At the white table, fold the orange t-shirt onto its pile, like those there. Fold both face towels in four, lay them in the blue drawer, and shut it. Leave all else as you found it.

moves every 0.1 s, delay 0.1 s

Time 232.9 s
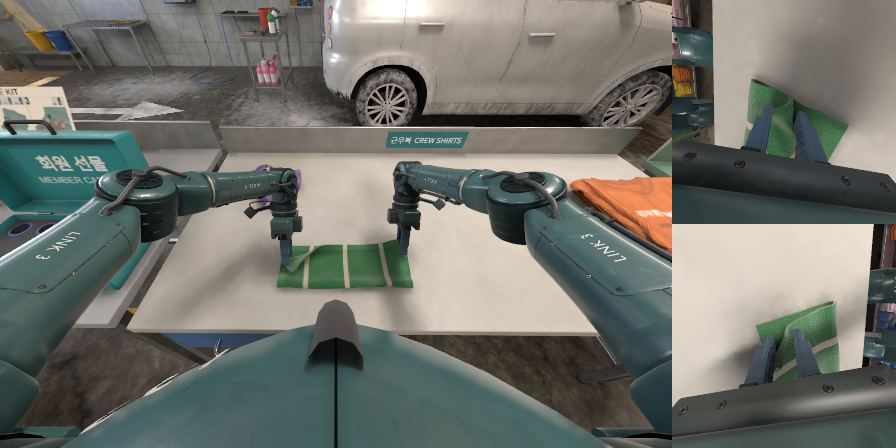C548 R543639346500586449501449414028e562558310 L462638338500586448500552586033e426557310 E500548

R500496507506500500500 L500495504508500501500
R500496512509500500500 L500493507511500501510
R500494514511500500500 L500492508512500500500
R500493514511500500503 L500492507512500499500
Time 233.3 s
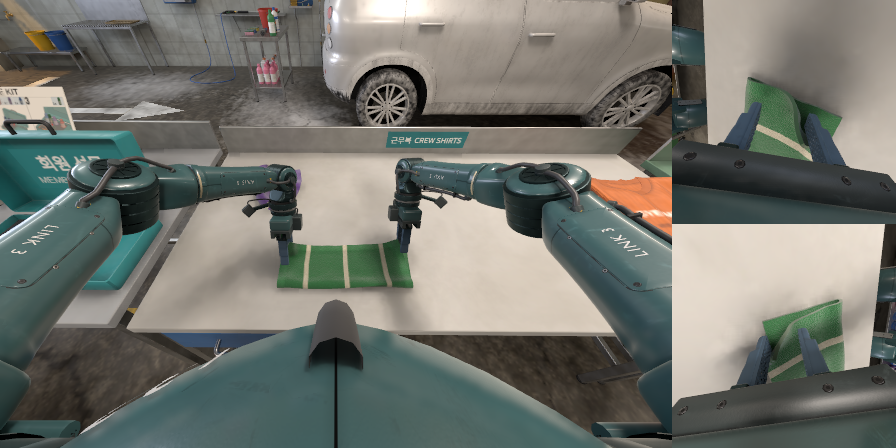C548 R543638349500590457500457410035e567554310 L462635340500591459500541591059e420552310 E500548

R500492512510500500500e512482499 L500492505511500500500
R500491508509500500500 L500491503509500500500e488484498
R501489506509500500500 L500491502507500500500
R501489505508500500500 L500492502506500500500
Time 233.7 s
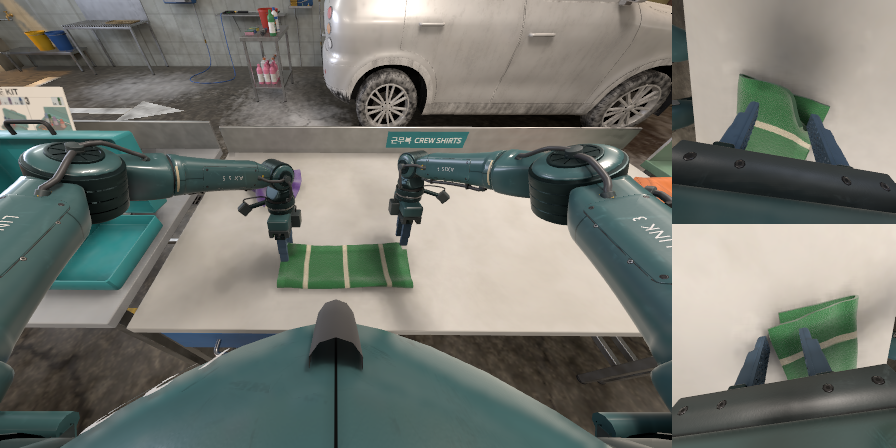C548 R543634354500596471500471404038e572547310 L462632342500596474500526596060e414546309 E500548

R500488505507500500500 L500493502506500500500
R500489504507500500503 L500494502506500500500
R500490502506500500500 L500495501505500500500
R500492501504500501500 L500496500503500500500
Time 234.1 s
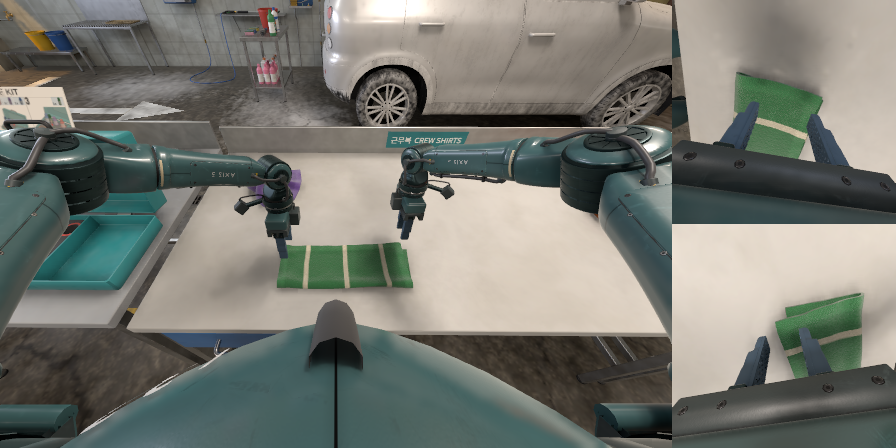C548 R543629356500598482500482402038e578541308 L462628343500599483500517599060e410542308 E500548

hold
hold
R500500500
hold
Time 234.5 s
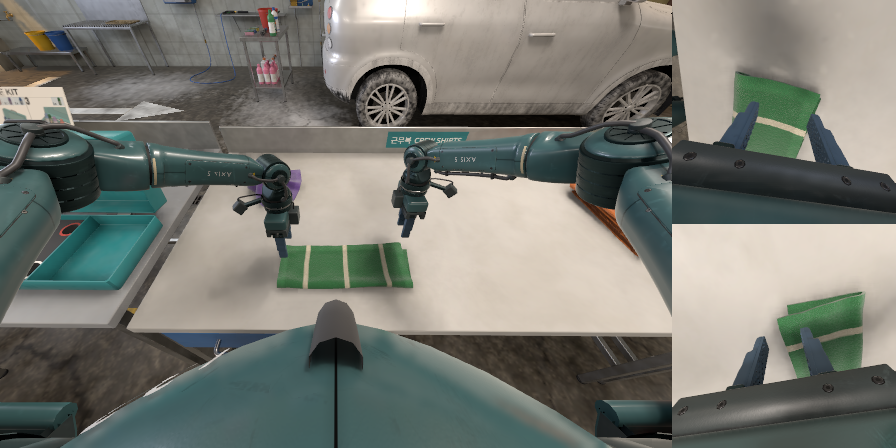C548 R543627356499599486501486401041e580539308 L462627343500599485500515599060e409541308 E500548

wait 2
R500500499501497500500 L496498501501500500500
R499500497502493500500 L491495502502500500497
R499500495502490500500 L487493502502500500500
R498500493502487501500 L485492502502500500500
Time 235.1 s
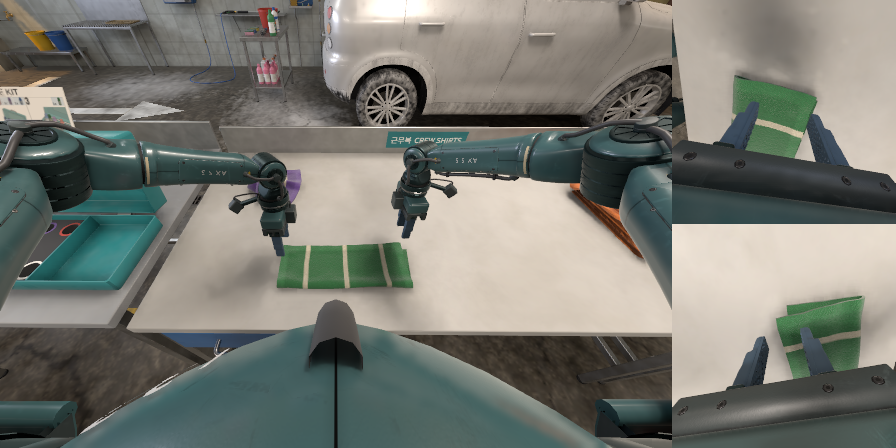C548 R543627355500599488507488401041e581539307 L459626344500599487500513599060e408540307 E500548

R498501492502484501500 L482491503503500500500
R498501492503482501503 L480490504503500500500
R497500492503482501500 L480490504503500500495
R497500492503482501500 L480490504503500500493
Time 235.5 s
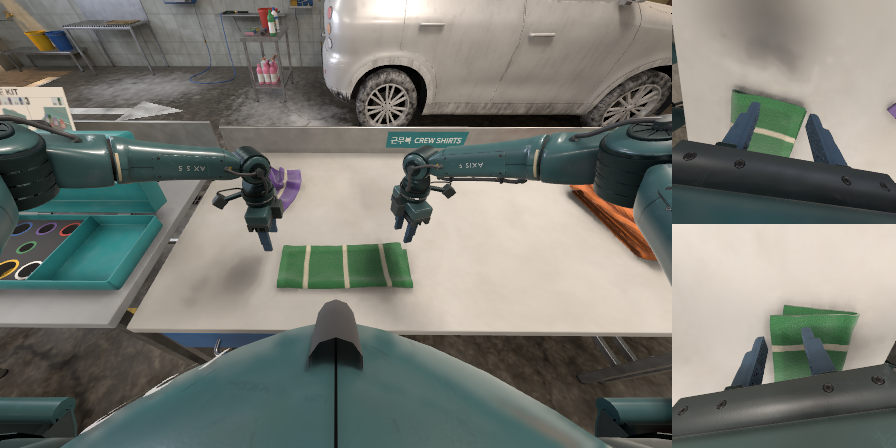C548 R542627352501600492531492405044e584538306 L451622345500600491500509600053e401537304 E500548

R498501492503483501500 L480491504503500500500
R498501492503482501500 L480492504503500500497
R497501492503482501500 L481493504503500500500
R497501492503482501503 L482493504503500500500
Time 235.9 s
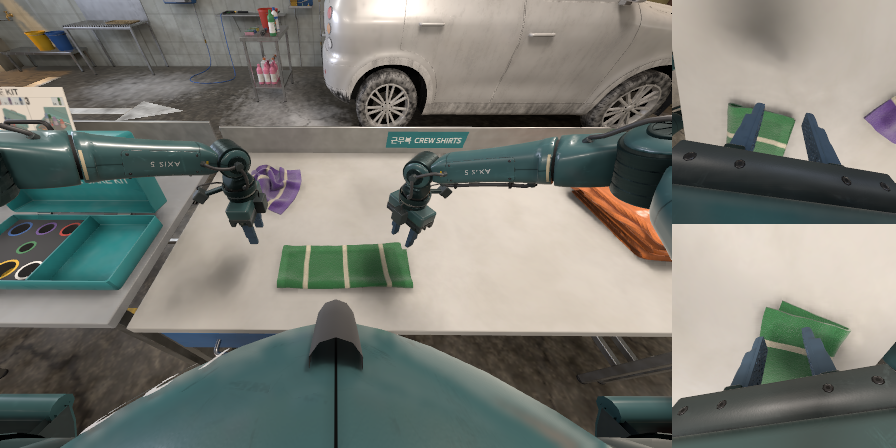C548 R541628349501600497556497417044e587536305 L443618347500600496500504600047e394535300 E500548

R497501492502482501500 L482494504502500500500e490493492
R497502492501483501500 L482494504502500500500
R497502492501483501500 L483494504
R497503492500482500500e500499500 L483495503
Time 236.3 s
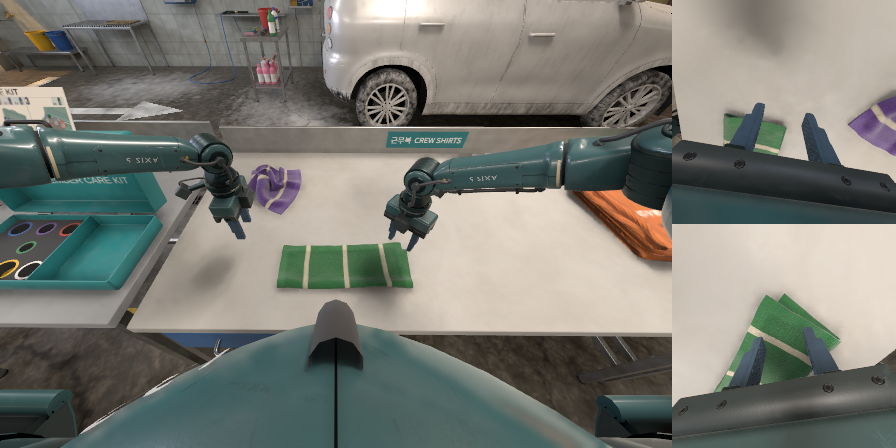C548 R539628345500600500576500434047e589536303 L435615349501600500500500600047e390532296 E500548

R497504492500482500500e498497501 L483495503
R496505492500481500500e500500500 L483495504
R497505492500481500500 L484495504
R497506492500482500500 L484495504
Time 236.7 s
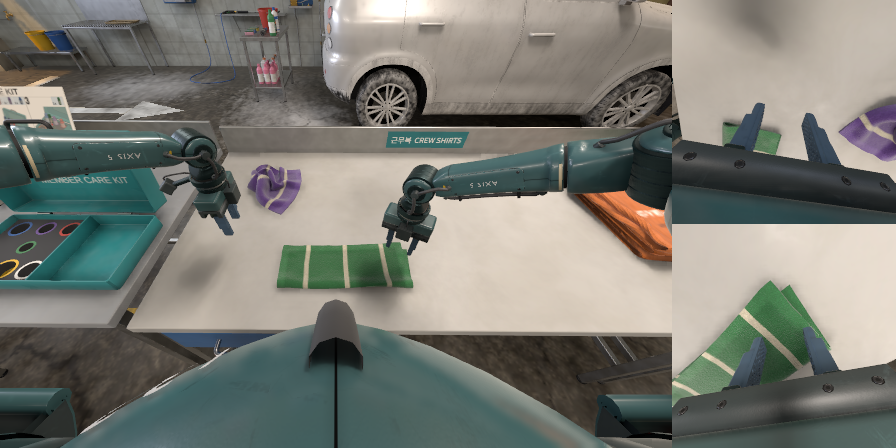C548 R538630342500600500591500458047e589536303 L428613350501600500500500600047e387532293 E500548

R497507492500483500500 L484497504
R497507493500482499500 L484497505
R497507494500483499500 L485498504
R497506494500485500500 L488498503
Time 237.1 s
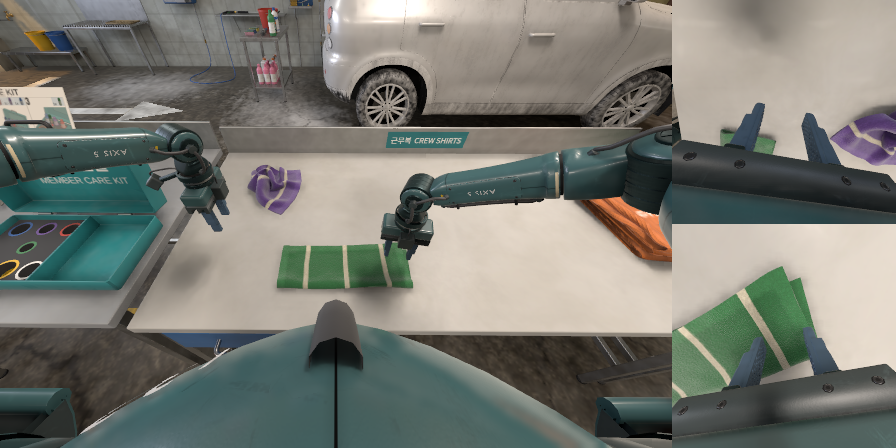C548 R537633339500600500599500484047e589537303 L421612352501600500500500600047e384532291 E500548

R497505495500488500500 L491498502
R498504497500492500500 L493499502
R499502498500496500500
hold
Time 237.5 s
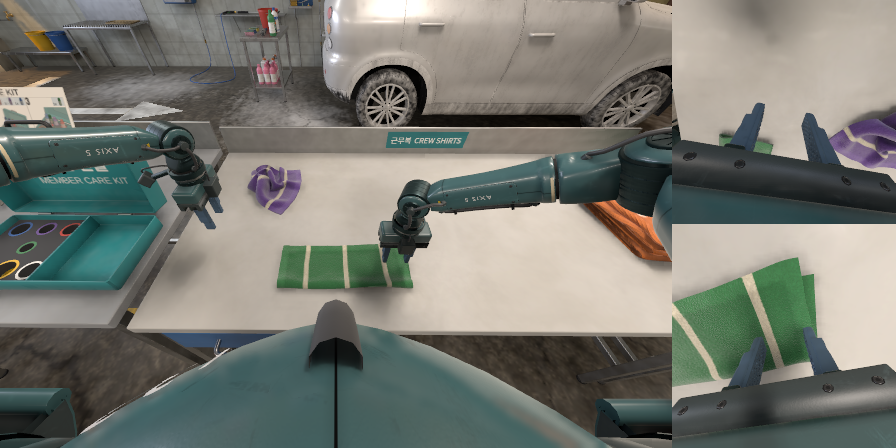C548 R535635337500600500600500499047e589539304 L417611353501600500500500600047e383532290 E500548

hold
hold
R500505500
R500511500
R500514500
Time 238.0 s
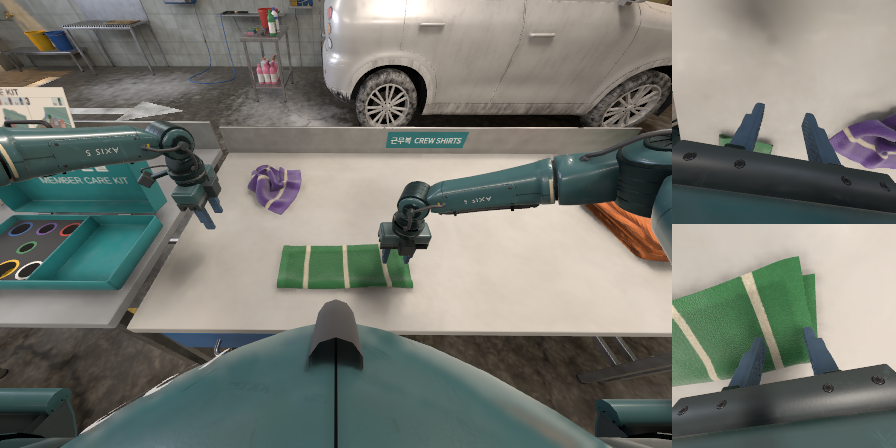C548 R535636337500600500600500500047e589539304 L417611353501600500500500600047e383532290 E500548

R500514501
R500512500
R500509500
R500505500
